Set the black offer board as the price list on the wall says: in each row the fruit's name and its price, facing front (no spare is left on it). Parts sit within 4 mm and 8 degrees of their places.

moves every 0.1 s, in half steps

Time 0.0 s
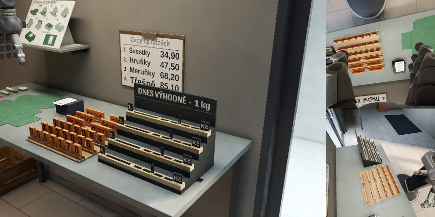C520 R338566607500600500436500577152t500408676i530590678m500590678r470590678e315458519

hold
R505506496
R515514489500498500500
R528528480502496499500
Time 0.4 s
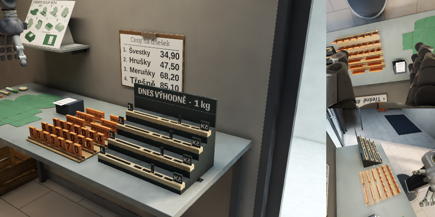C520 R340569605500600500435500576152t500408676i530590678m500590678r470590678e315458519

R541540470502496499500
R551550463502494499500
R556556459503490497500
R558560458503488497500
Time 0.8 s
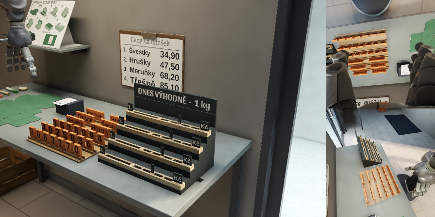C520 R351580597501600502430500572152t500408676i530590678m500590678r470590678e316458519

R559558457503488497500
R559558457505488496500
R558558458505488496500
R557558456503490497500
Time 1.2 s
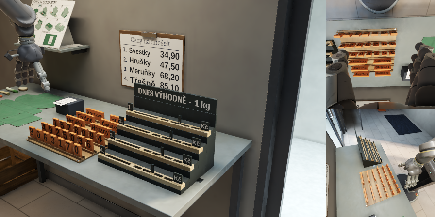C520 R364593588503600505424499565152t500408676i530590678m500590678r470590678e320458523

R559558457503490497500
R556556459502490495500
R550552461502492495500
R540542468
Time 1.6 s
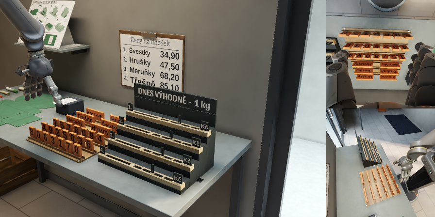C520 R376606579505600506420500560152t500408676i530590678m500590678r470590678e327460531

R530530479501498497500
R517516490
R505504496
R499498498500500500500
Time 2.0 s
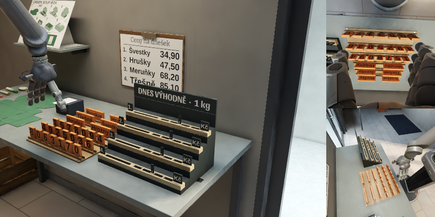C520 R379609577505600507419500559152t500408676i530590678m500590678r470590678e330461534

R500500500
hold
Rt500501500i500498500m500498500r500498500
Rt500492495i500499499m500499499r500499499
